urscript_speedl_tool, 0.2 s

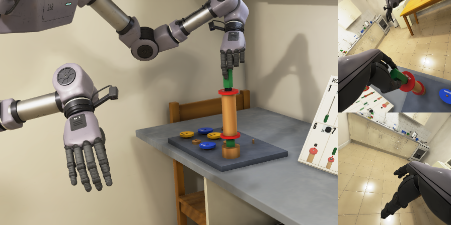R -162 394 1109, 23 97 -7, 7 -9 -99, 96, tips 15 -12 123, 26 105 124, 5 106 125, -16 106 122, -40 102 103. L 170 325 1795, 0 100 0, 24 0 97, 12, tips 14 -27 124, 22 -64 125, 5 -44 63, -12 -42 56, -28 -39 51. Base. Camera 623, -2 24 97, 100 7 0

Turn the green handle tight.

speedl(in_tool([0.000, 0.000, 0.000, 0.00, 0.00, 0.00]), a=5) # right
rq_move(0) # right
set_thumb([0.000, 0.000, 0.000]) # right
set_index([0.000, 0.000, 0.000]) # right
set_middle([0.000, 0.000, 0.000]) # right
set_ring([0.000, 0.000, 0.000]) # right
set_little([0.000, 0.000, 0.000]) # right
speedl(in_tool([0.000, 0.000, 0.000, -0.02, 0.00, -0.04]), a=5) # left
rq_move(255) # left
set_thumb([0.000, 0.032, 0.008]) # left
set_index([0.002, -0.029, 0.012]) # left
set_middle([0.000, 0.000, 0.000]) # left
set_ring([-0.001, -0.005, 0.000]) # left
set_little([-0.001, -0.005, 0.000]) # left
set_base([0.000, 0.000, 0.00])
